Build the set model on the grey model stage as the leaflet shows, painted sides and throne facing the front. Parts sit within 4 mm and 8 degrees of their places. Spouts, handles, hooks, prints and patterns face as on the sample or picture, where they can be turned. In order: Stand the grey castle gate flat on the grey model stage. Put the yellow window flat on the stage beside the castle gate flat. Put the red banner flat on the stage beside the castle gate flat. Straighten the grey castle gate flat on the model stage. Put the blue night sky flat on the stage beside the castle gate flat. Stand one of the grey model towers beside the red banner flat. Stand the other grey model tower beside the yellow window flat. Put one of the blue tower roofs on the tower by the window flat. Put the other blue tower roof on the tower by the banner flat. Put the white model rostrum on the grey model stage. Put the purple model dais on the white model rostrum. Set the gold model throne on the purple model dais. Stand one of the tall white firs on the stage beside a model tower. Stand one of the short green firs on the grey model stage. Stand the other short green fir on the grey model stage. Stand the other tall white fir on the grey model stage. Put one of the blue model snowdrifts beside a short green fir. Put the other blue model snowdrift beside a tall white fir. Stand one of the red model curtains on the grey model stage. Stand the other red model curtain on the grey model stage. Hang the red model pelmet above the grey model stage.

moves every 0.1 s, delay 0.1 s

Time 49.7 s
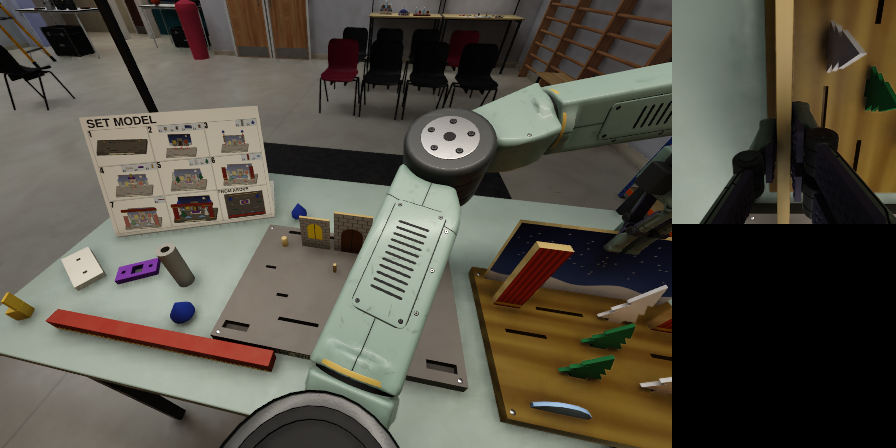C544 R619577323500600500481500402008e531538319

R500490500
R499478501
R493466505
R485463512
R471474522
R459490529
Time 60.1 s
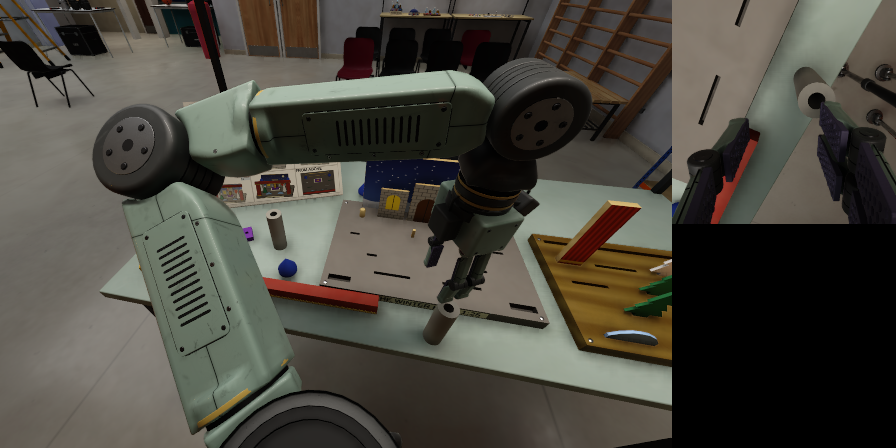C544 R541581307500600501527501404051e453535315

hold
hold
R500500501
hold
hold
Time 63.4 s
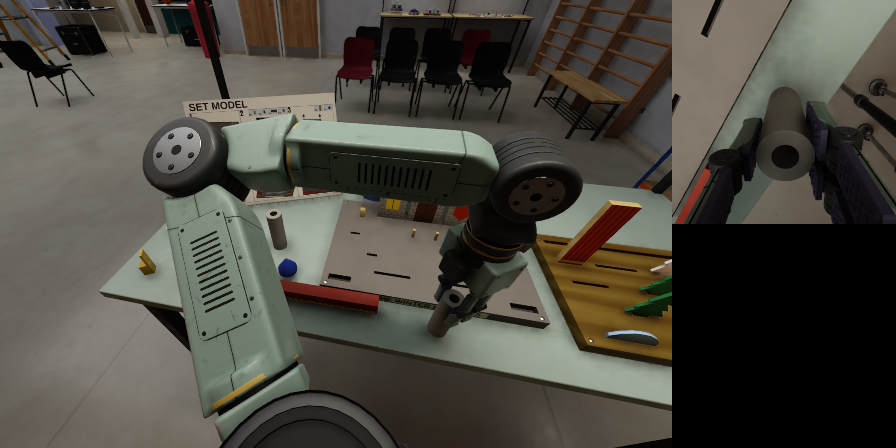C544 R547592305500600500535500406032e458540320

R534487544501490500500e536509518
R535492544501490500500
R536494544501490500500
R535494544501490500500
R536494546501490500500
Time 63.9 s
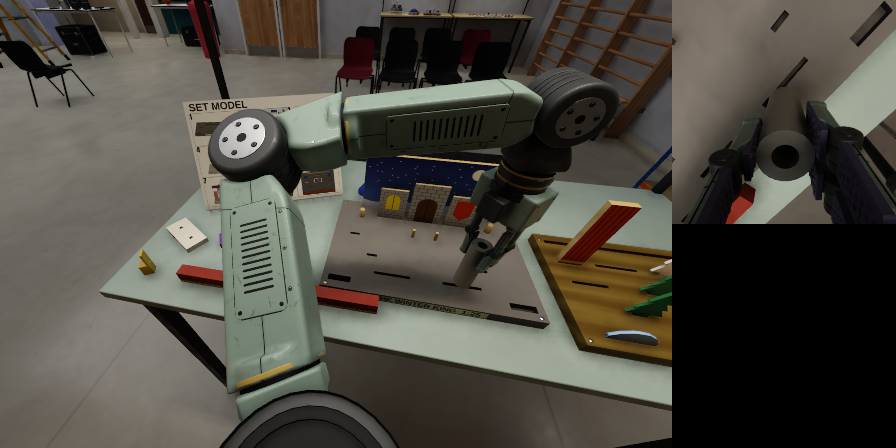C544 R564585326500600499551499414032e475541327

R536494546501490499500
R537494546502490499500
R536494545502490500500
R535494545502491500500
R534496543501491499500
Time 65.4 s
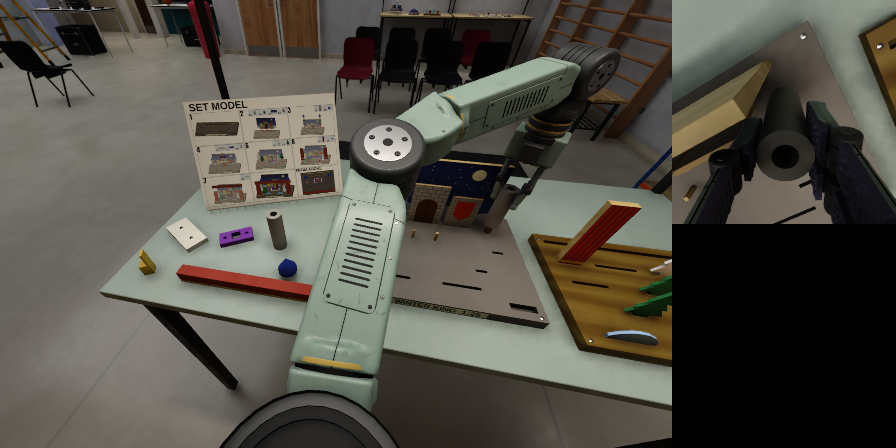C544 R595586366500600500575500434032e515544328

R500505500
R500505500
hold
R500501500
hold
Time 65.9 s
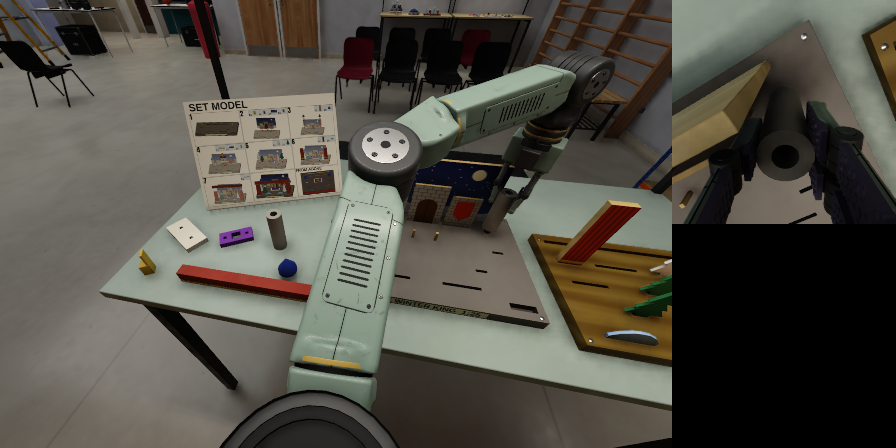C544 R595588366500600500575500434032e515546328

hold
R500504500
R500509500
R500511500
R500510500
R500506500
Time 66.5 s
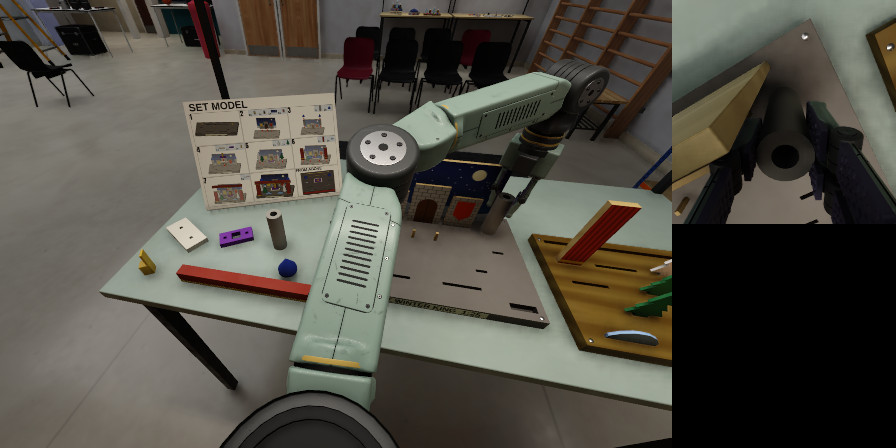C544 R595592366500600500575500434032e514547329

hold
hold
R500501500500500500510
R500501500500500500509
R500500500
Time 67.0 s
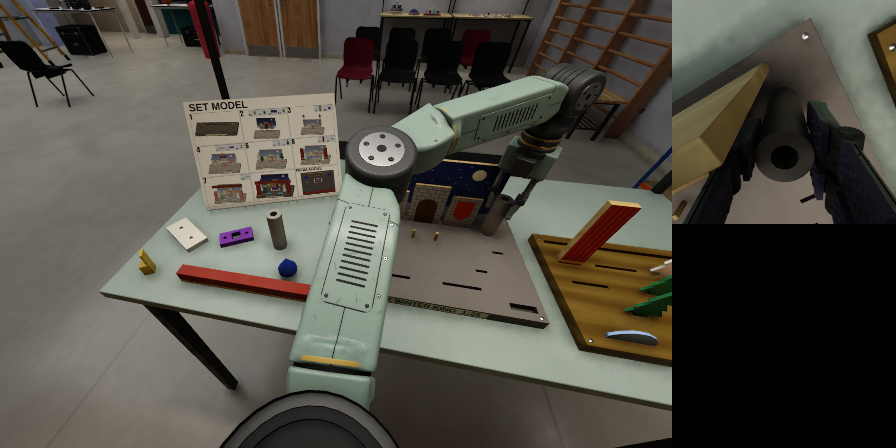C544 R595593366500600500575500434036e514547329

hold
hold
hold
R500480500
R498460500
R490451499500501500500
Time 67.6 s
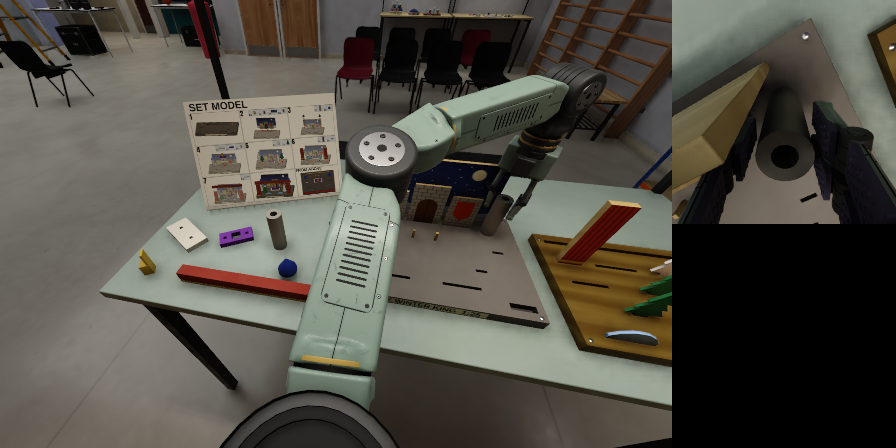C544 R595591366500600500575500434041e514546329

R478460499500502500510
R462477499500502500500
R450492498500503500500
R443500498500503501500
R442502497499503501500
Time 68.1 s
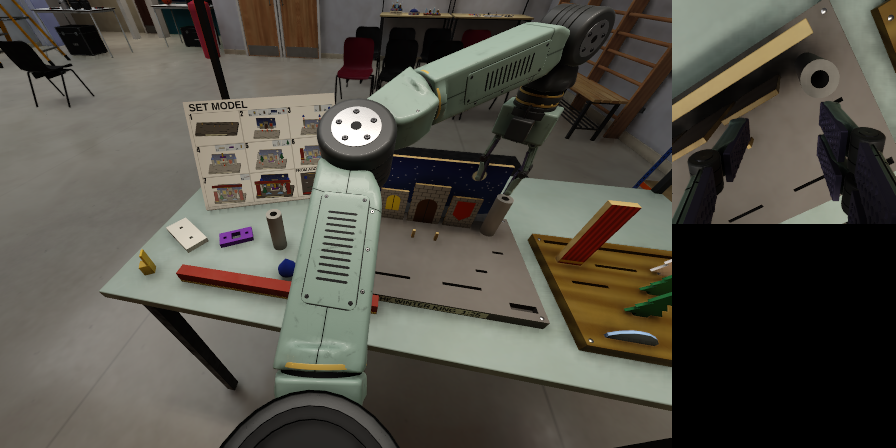C544 R581574365500600501573500432051e502538327

R441502497499503500500
R441502497499503500500
R442502497499503500500
R443502497499504501500
R443501498499504501500e453508487
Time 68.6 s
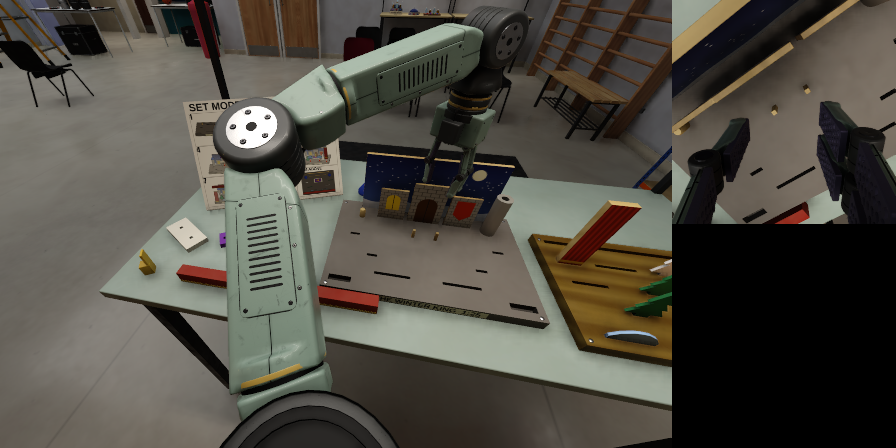C544 R552574364500600501569500428051e473537325

R442501498499503501500
R443502497499503500500
R443502497500503500500
R442501497500503500500
R444501498499503501500
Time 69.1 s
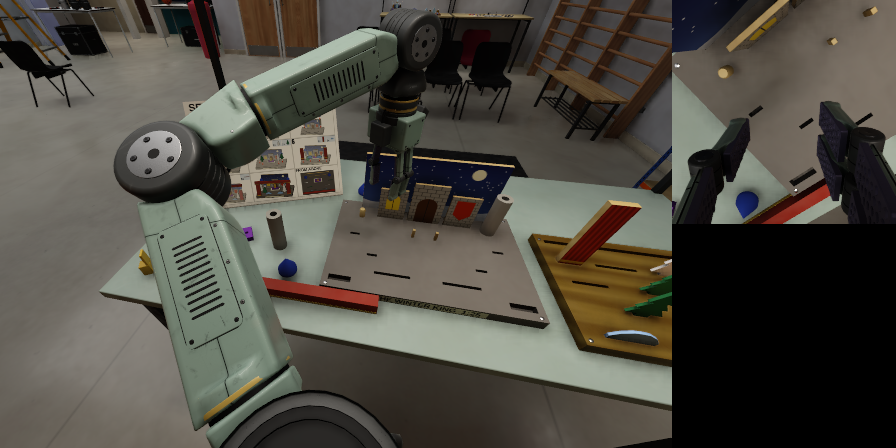C544 R522575362500600501565500424051e449541316

R444501498499503501500
R443501498500503501500e467502470
R443501497500503500500e470496467
R442501497500503500500e472499467
R444501497499503500500
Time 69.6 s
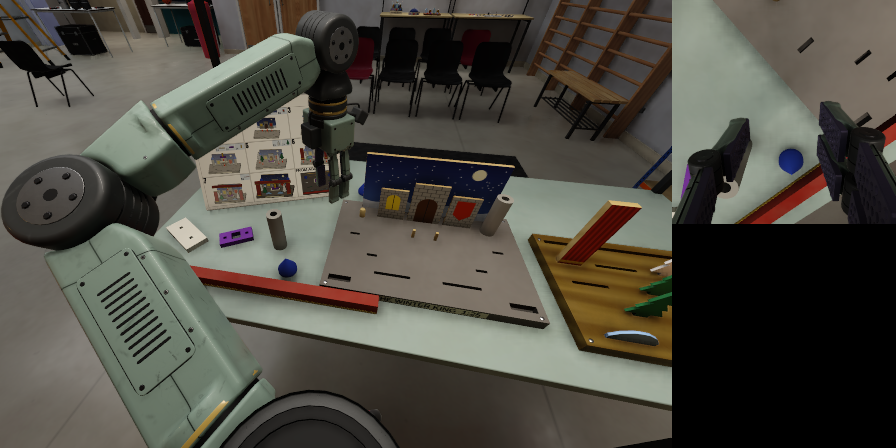C544 R492576361500600501560500420051e431543301

R444502498499503501500e479502471
R450505498500503501500e483496471
R460508498500503501500e487499477
R477507499e492503487
hold
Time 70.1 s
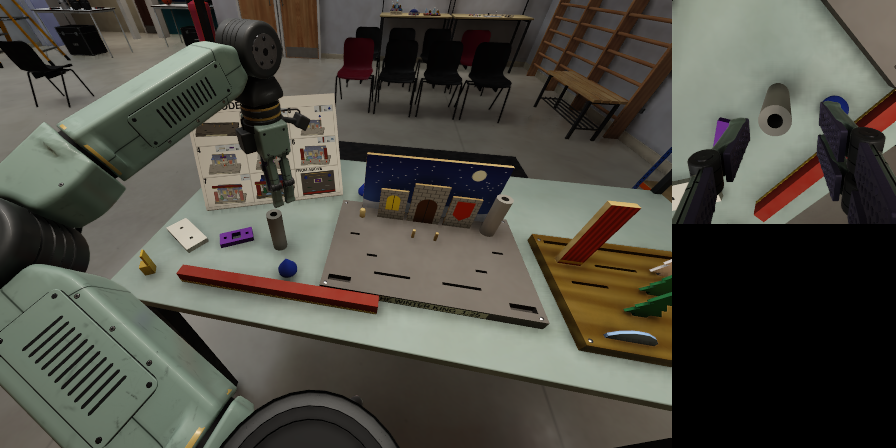C544 R466578360500600500556500417051e421544287

hold
R501500499
R500503500
R499513500
R500525500
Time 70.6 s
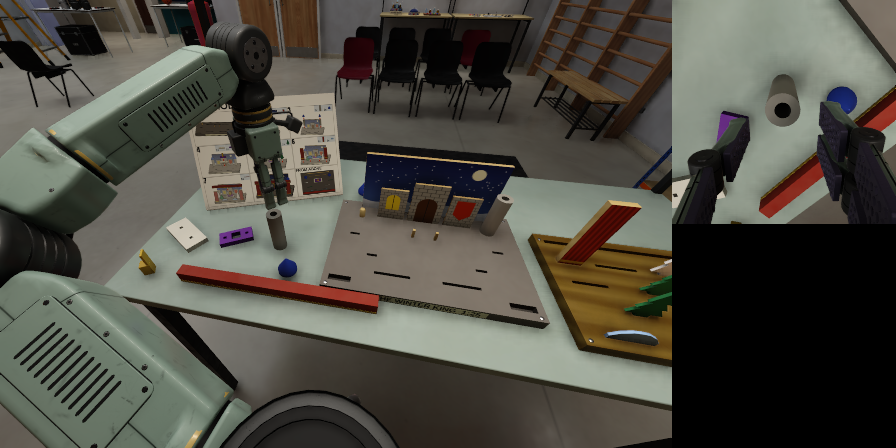C544 R464579360500600500555500417051e420545286

R499532500
R500533500
R499532500
R499530499
R499519500
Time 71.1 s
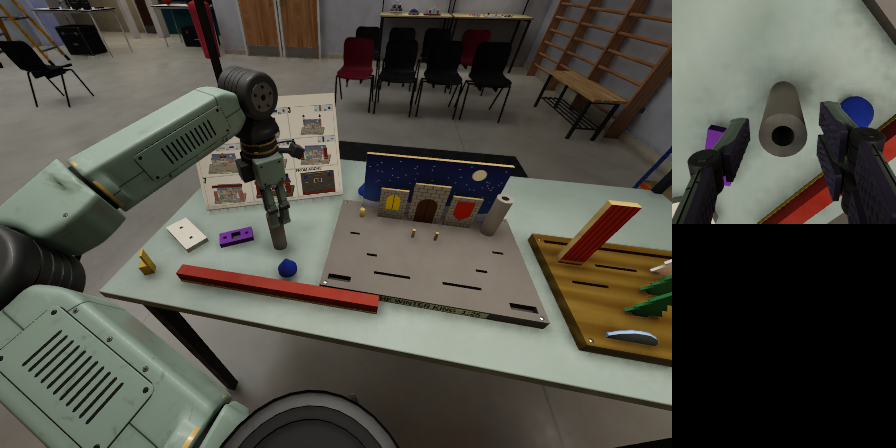C544 R464594360500600500555500417051e417552285

R500507500
hold
hold
R500500500500500500460
R500500500500500500460
R500500500500500500460
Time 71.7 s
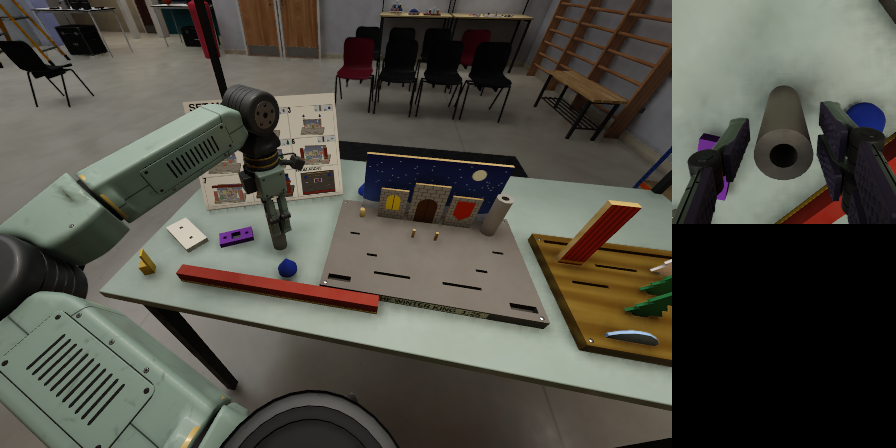C544 R464599360500600500555500417051e416554285

R500500500500500500460
R500500500500500500460
hold
hold
hold
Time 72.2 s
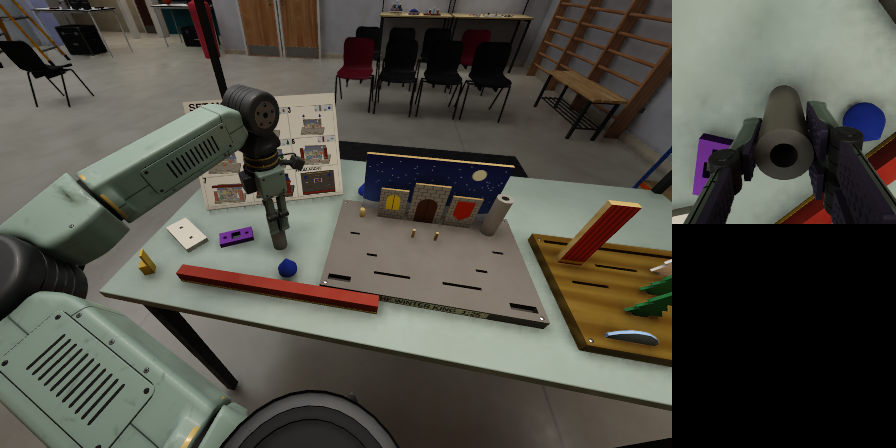C544 R464599360500600500555500417032e416554285

hold
hold
R511486505
R524474510
R538474515
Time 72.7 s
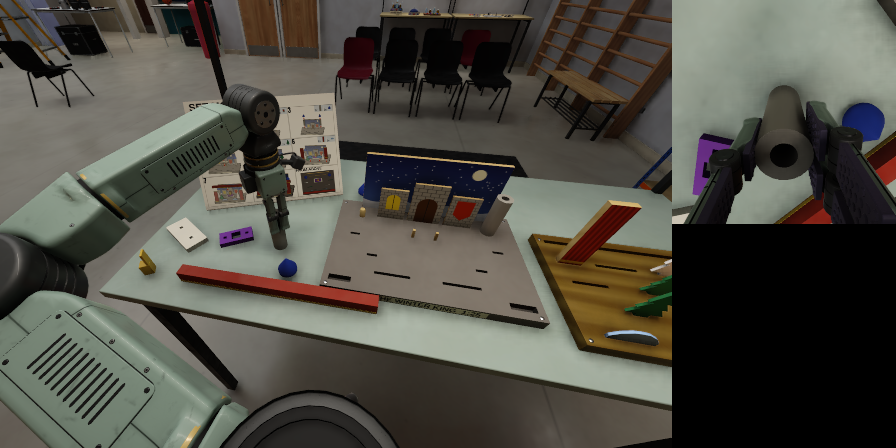C544 R465597360500600500556500417031e417553286

R545483518
R550487520
R552487521
R551487521
R552487521
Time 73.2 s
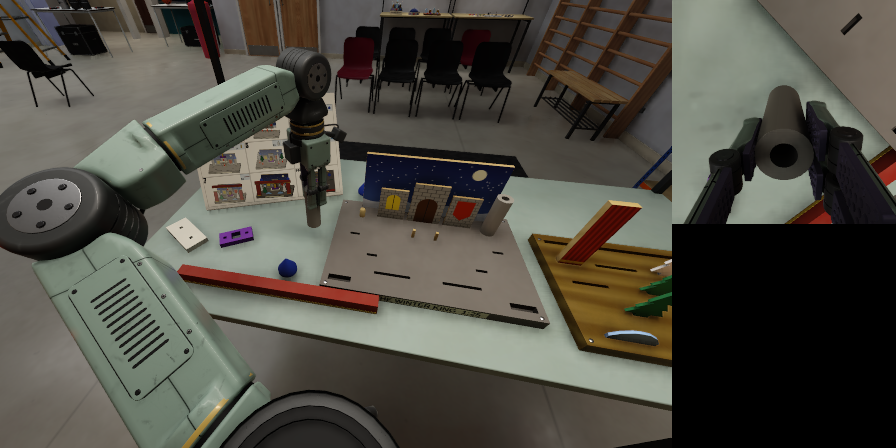C544 R488587369499600499555500417031e431546303

R551487520
R548489520
R541500517
R530512512
R514512506
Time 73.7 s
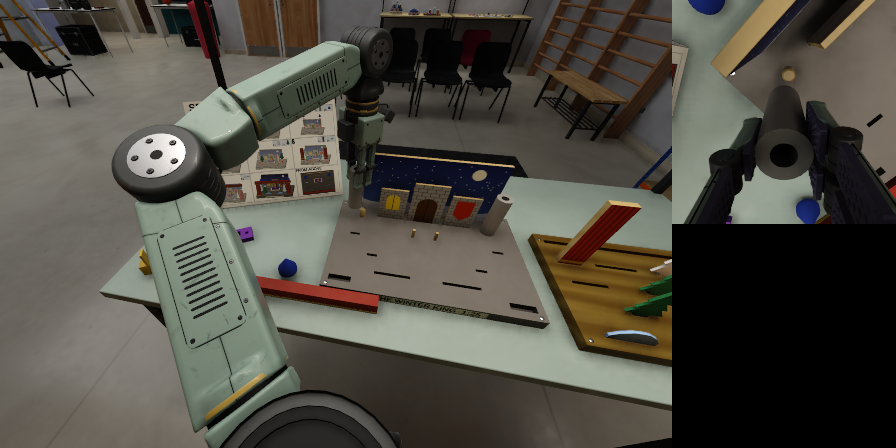C544 R513582380499600499555500417031e451542318

R505505502
hold
R499500500
hold
hold
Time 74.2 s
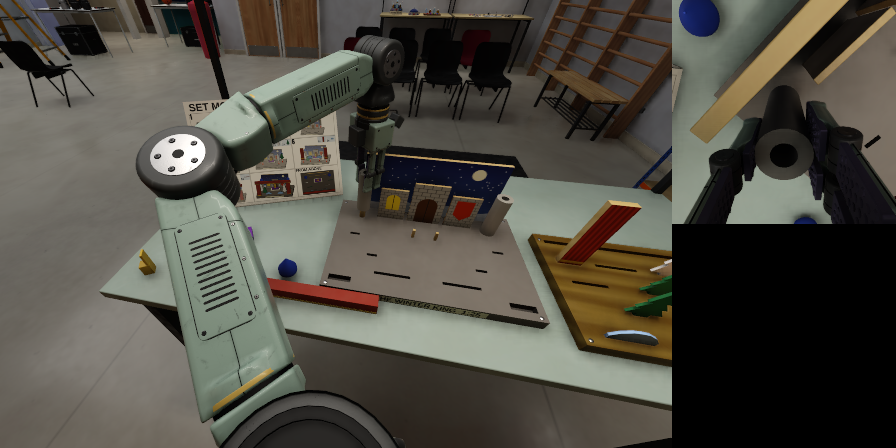C544 R517585381500600500555500417031e454543320

hold
R499499500
hold
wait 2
R500502500
R501504499
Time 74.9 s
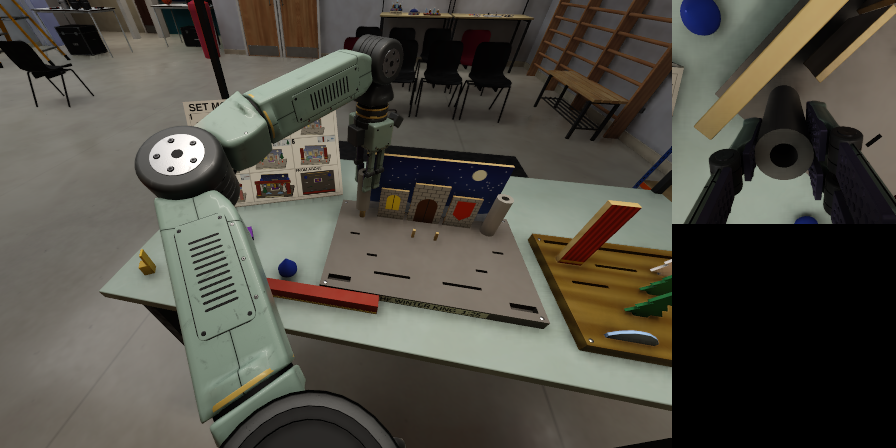C544 R516585381500600500555500417031e454543320

R501506499
R500505500
R500505500
R500505500
hold
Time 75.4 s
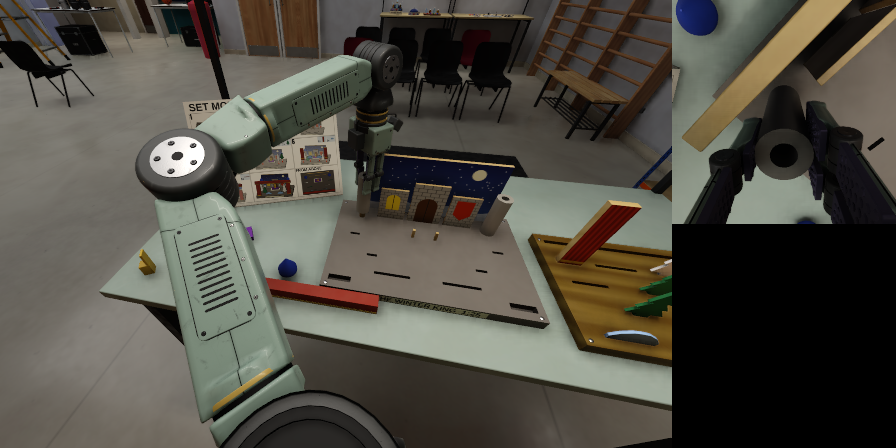C544 R517587381500600500555500417031e453544320

R500501500
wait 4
R501500500
hold
hold
hold
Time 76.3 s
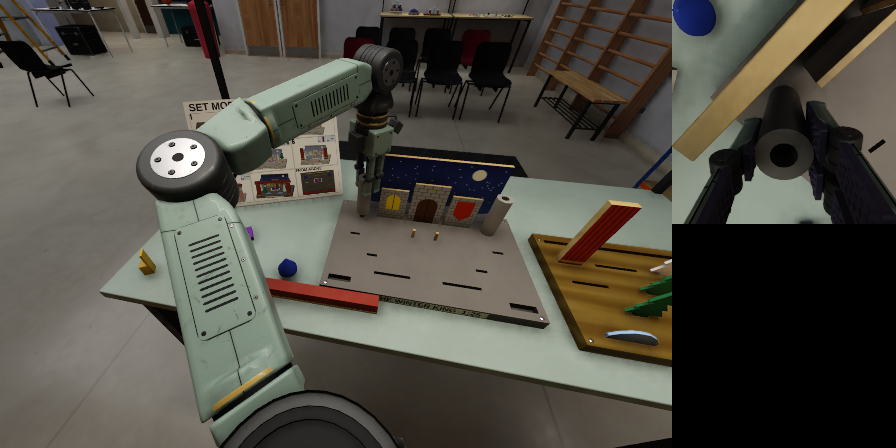C544 R517588381500600500555500417031e453545320

R500504500
R500508500
R500511500
R500510500
R500506499
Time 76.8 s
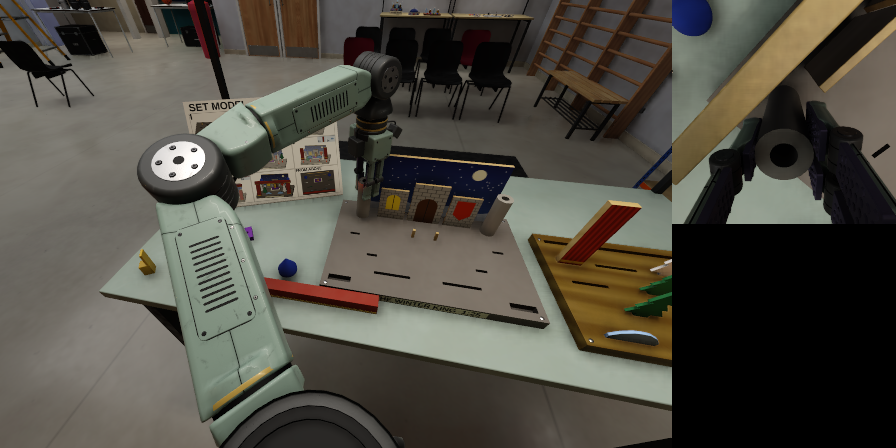C544 R517592381500600500555500417031e453546320

hold
R500500500
hold
R500501500500500500510
R500500500500500500509
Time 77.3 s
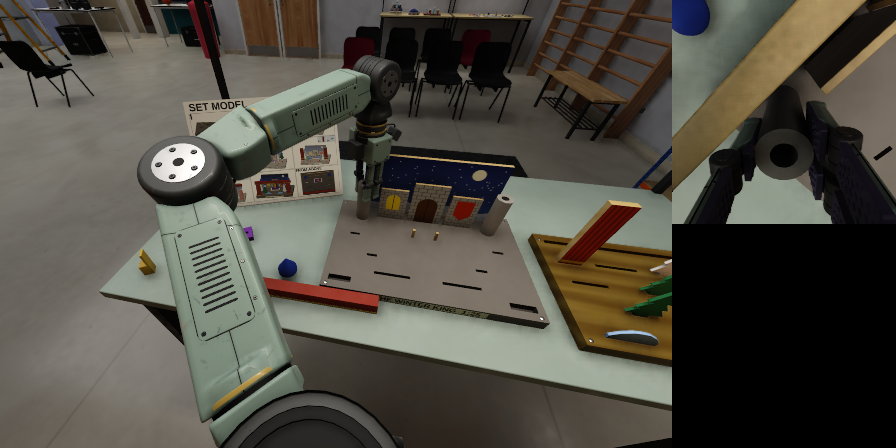C544 R517593381500600500555500417031e452547320

hold
hold
hold
hold
R500480500
R500459501
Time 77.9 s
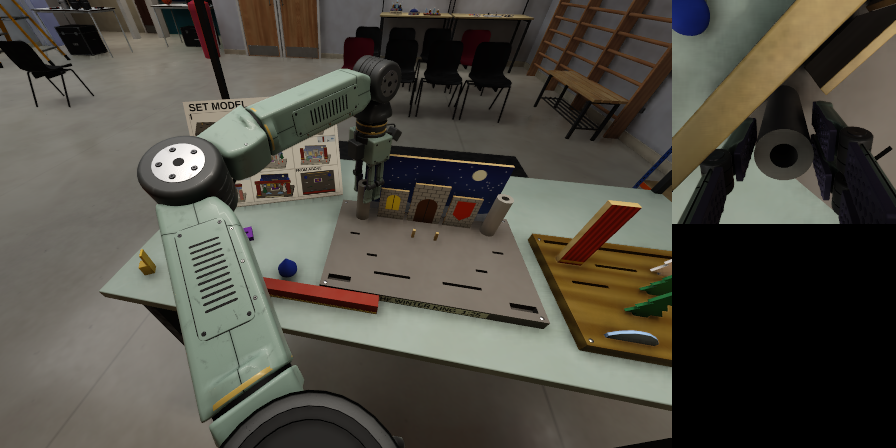C544 R517592381500600500555500417040e452547320

R501446503501499500500
R501446508500497500519
R503448517500495499500
R505454527501495499500
R506468539503494499500
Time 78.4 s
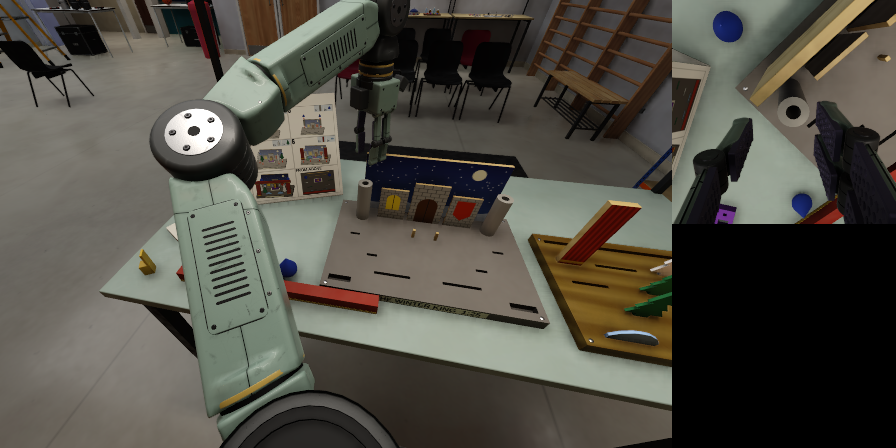C544 R518565386501600500559499420050e461536320

R507485548503494500500
R506511546500494501500
R506534536498494502500
R503549527499493502500
R502555519500494501500
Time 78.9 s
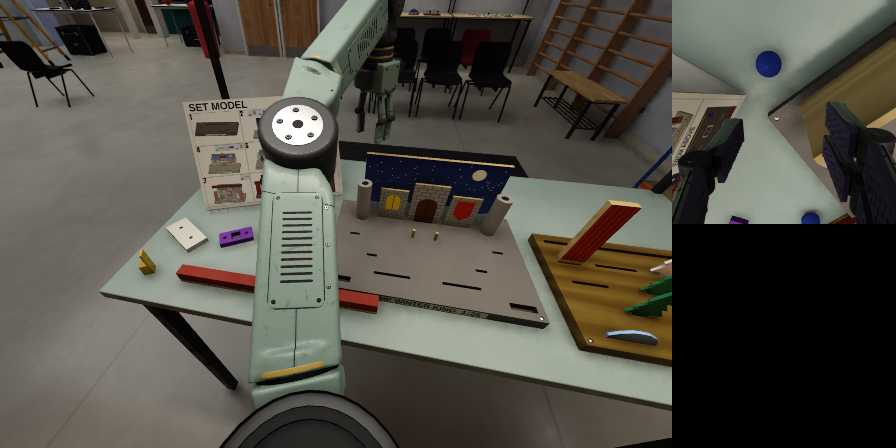C544 R521567406501600499567499426059e487538327

R501556515501494501500
R502556512501495500500
R501551510501495500500
R500543508500496500500
R501525504
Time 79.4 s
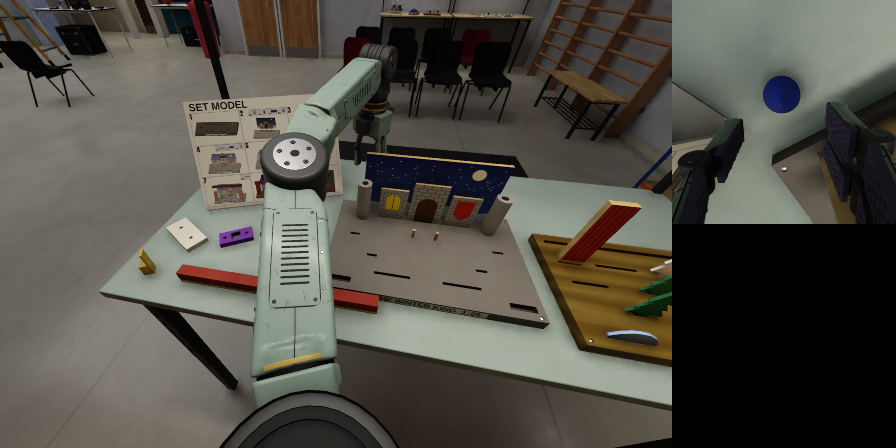C544 R521595412500600500574500433059e484551332

hold
R500500500
hold
hold
hold
hold
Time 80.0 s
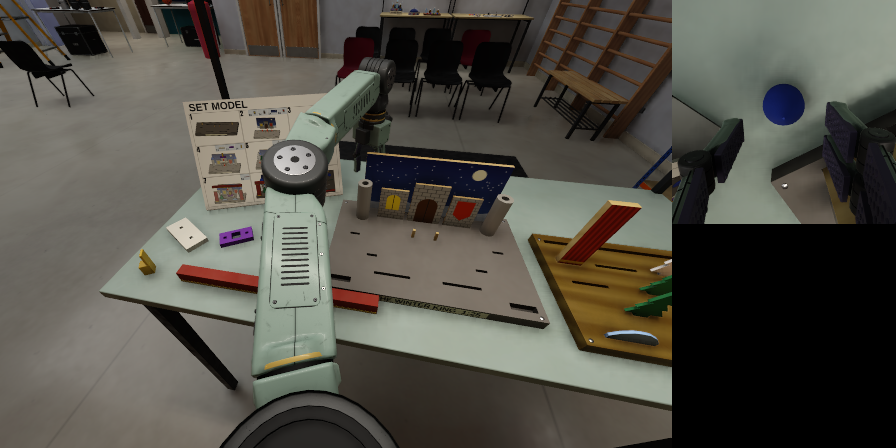C544 R522599413500600500575500434059e484554333

hold
R500511500
R500521500
R499527500
R500527500
R500527500
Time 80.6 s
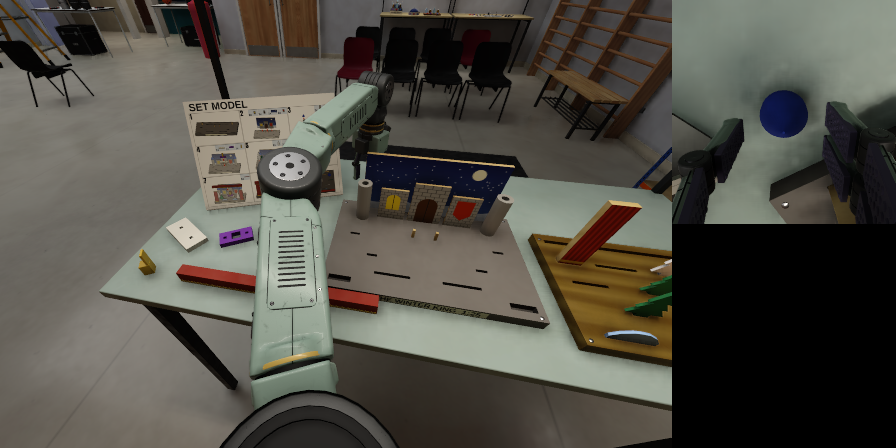C544 R522607413500600500575500434059e481557333

R500525500
R499515500
R500506500
hold
hold
R500500500500500500460
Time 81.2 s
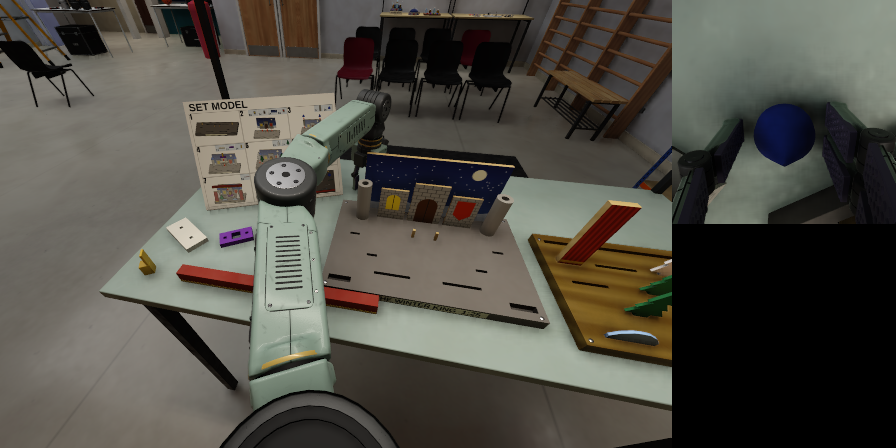C544 R521615413500600500575500434059e479562334

R500500500500500500460
R500500500500500500460
R500500500500500500460
R500500500500500500460
R500500500500500500490
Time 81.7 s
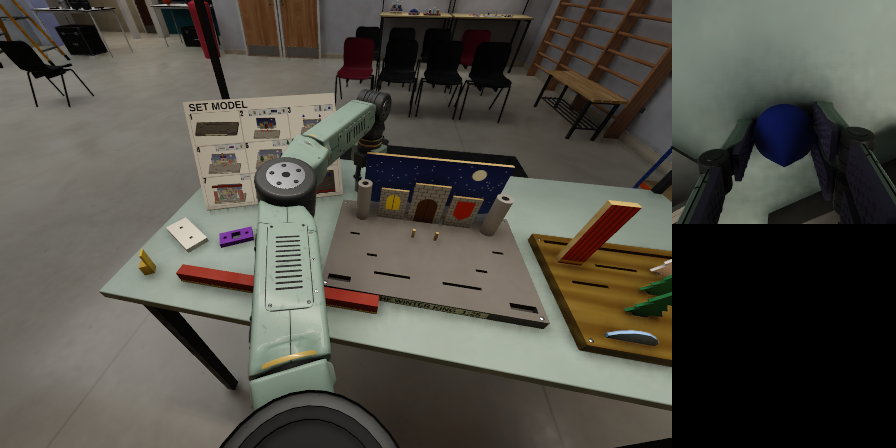C544 R521616413500600500575500434041e479562334

R500500500500500500490
R500500500500500500490
hold
hold
R500479498500499500500
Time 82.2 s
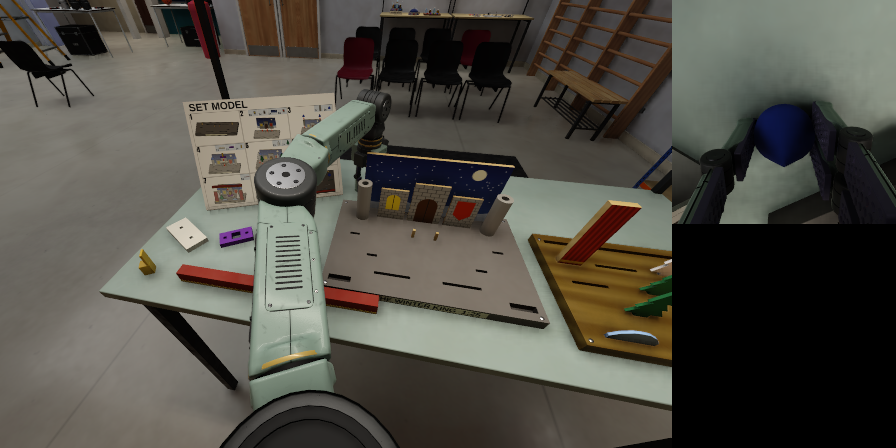C544 R521615413500600500575500434040e479562334

R500457496500497500500
R499443492501496500500
R498444489500496500500
R498443488500495500500
R499443487499495500500
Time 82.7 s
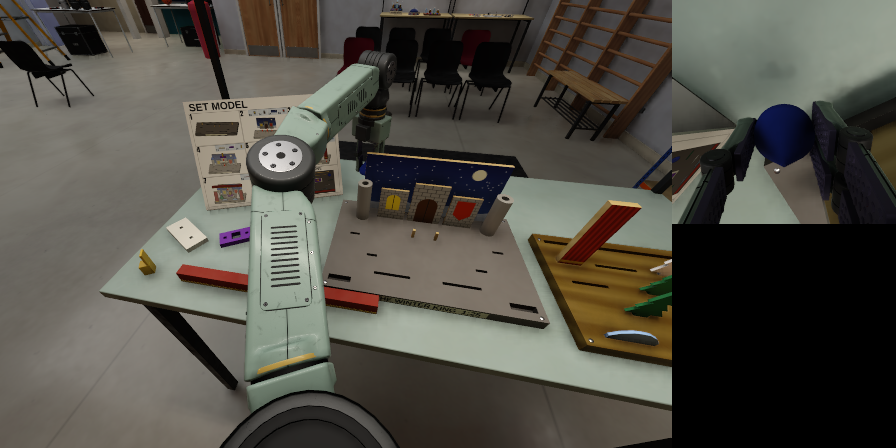C544 R521592410500600501579500438040e479552332

R499443487500495500500
R498443485500495500500
R496447481501495499500
R496453476502495499500
R494475464501495500500
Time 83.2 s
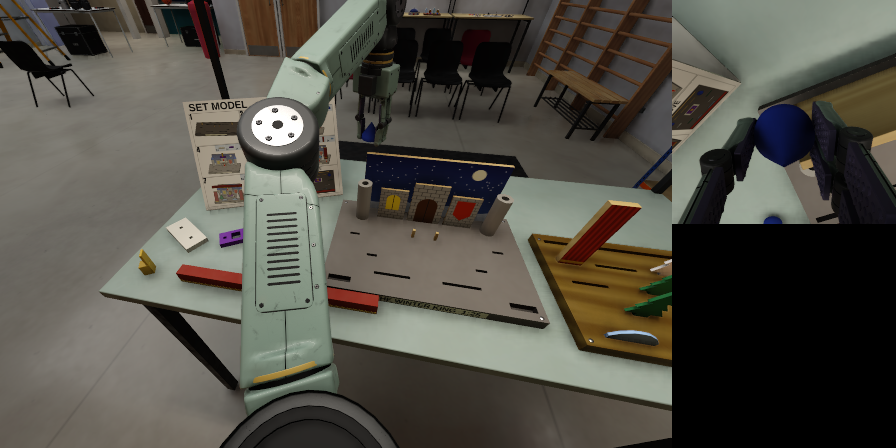C544 R520564401501600502584500446040e481538326

R493502454498495501500
R492529457497495501500
R494543467497495500500
R497550480498495499500
R499545491
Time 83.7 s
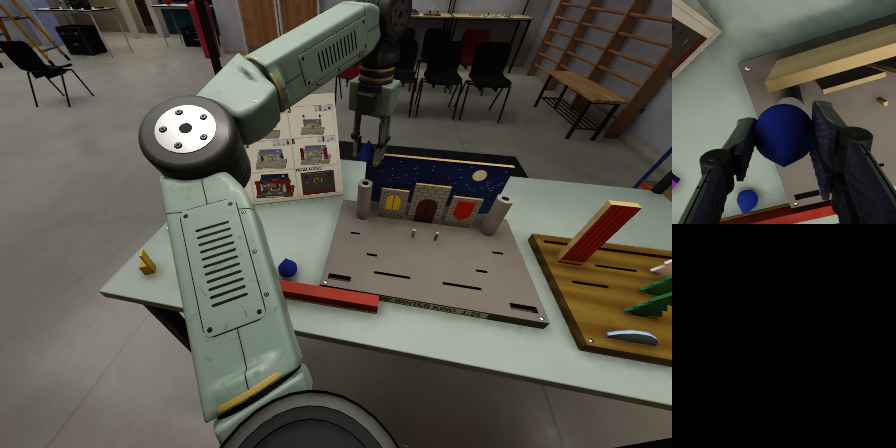C544 R517571382499600501589501453040e460535318

R500528498499498499500
R500511499
hold
R500500500
hold
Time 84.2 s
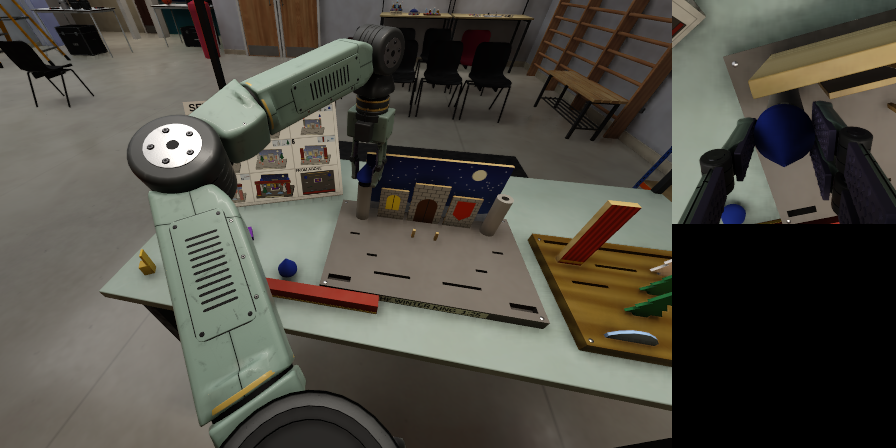C544 R517581381500600500590500456040e454540318

R500502500
R500504500
R500506500
R500506500
R500505500
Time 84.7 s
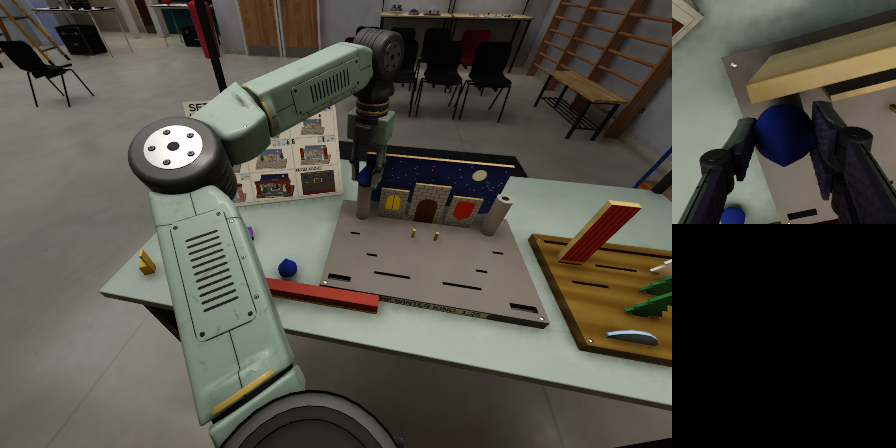C544 R517583381500600500590500456040e454540318

R500504501
hold
R500501500
hold
hold
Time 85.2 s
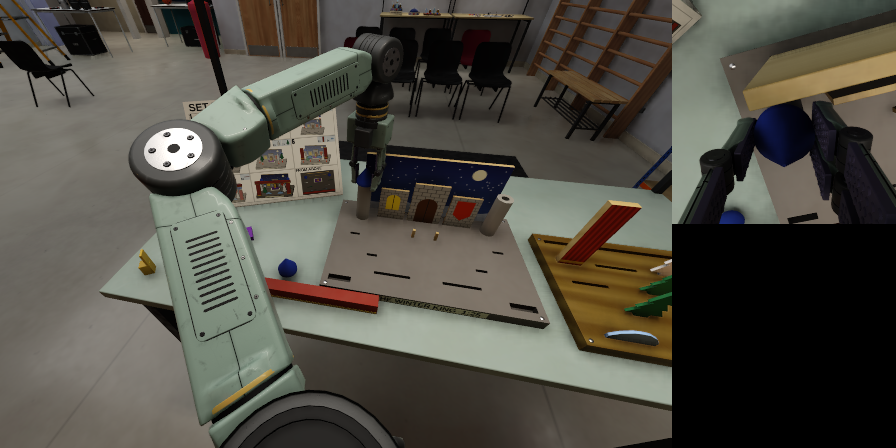C544 R517584381500600500590500456040e454541318

R500501500
R500502500
R500502500
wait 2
R500501500500500500510
R500501500500500500509
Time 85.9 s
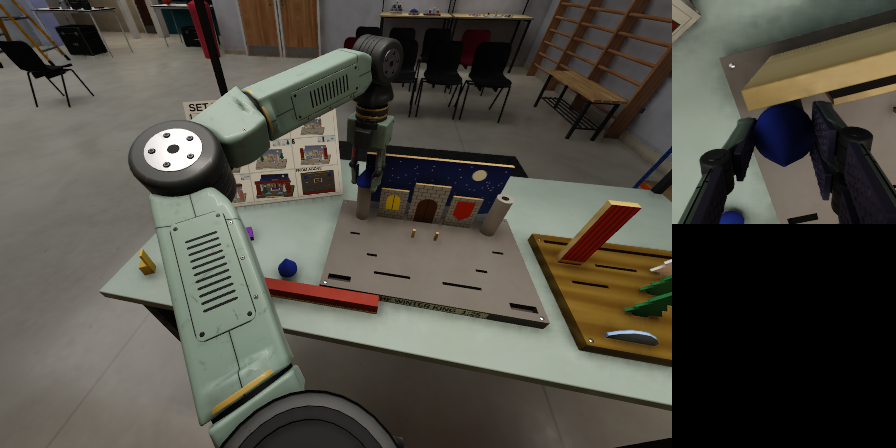C544 R517585381500600500590500456040e454541319

R500500500
hold
hold
hold
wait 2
R499479499
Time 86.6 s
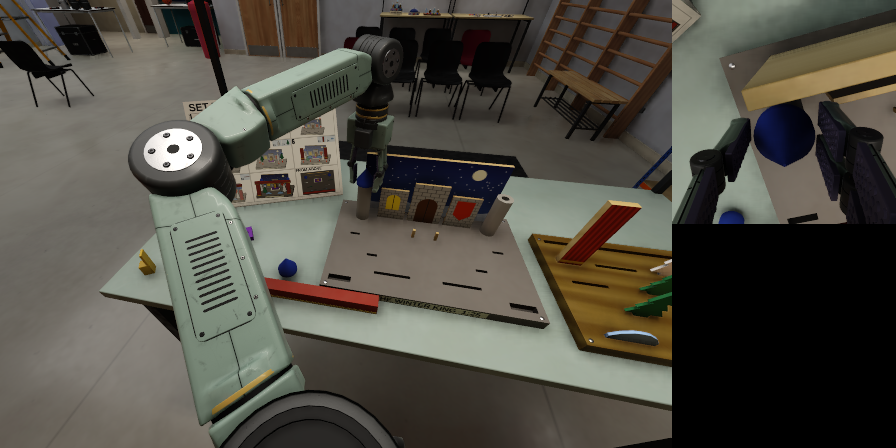C544 R517585381500600500590500456049e454541318

R496460496
R484461484
R469479472500500500510
R460500465
R459515463
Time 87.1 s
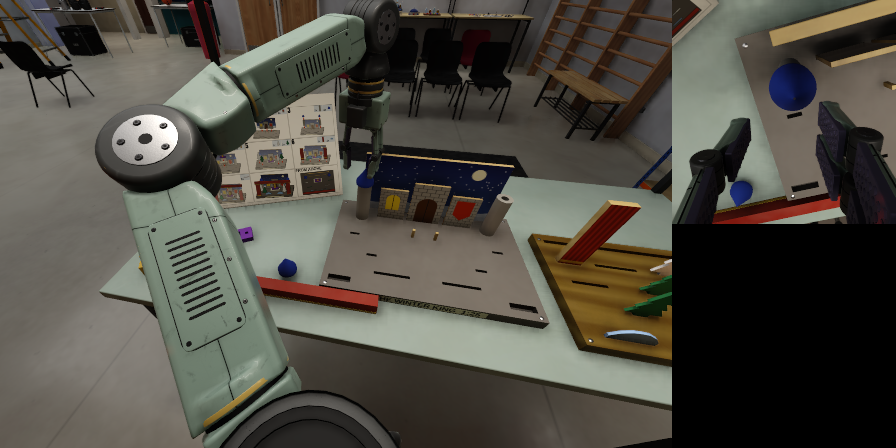C544 R510572375500600501590500456051e449535312

R459525462
R459527462
R461527464e461519464
R461527463
R461528464
